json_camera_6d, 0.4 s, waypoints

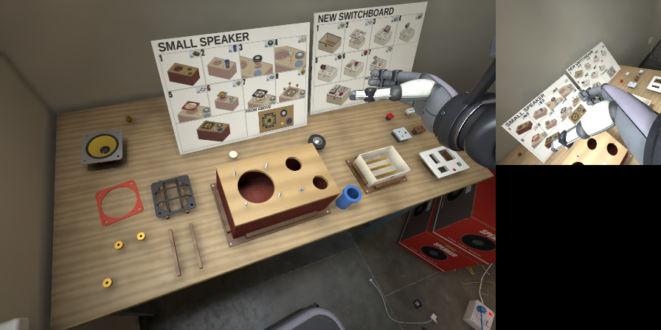R 173 -115 361, -80 -27 53, 59 -48 65, 81, tips 13 -10 103, 18 89 104, 3 90 105, -11 90 102. Base. Camera 630, 9 -52 -85
{"arm": {"position": [0.173, -0.115, 0.361], "rotation": [-0.081, -0.835, -0.544, 0.591, -0.480, 0.648], "gripper": 0.081, "thumb": [0.013, -0.010, 0.103], "index": [0.018, 0.089, 0.104], "middle": [0.003, 0.090, 0.105], "ring": [-0.011, 0.090, 0.102]}, "base": [0.000, 0.000, 0.000]}

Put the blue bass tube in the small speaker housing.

{"arm": {"position": [0.222, -0.079, 0.485], "rotation": [-0.445, -0.721, -0.531, 0.260, -0.672, 0.694], "gripper": 0.081, "thumb": [0.013, -0.010, 0.103], "index": [0.018, 0.089, 0.104], "middle": [0.003, 0.090, 0.105], "ring": [-0.011, 0.090, 0.102]}, "base": [0.000, 0.000, 0.000]}
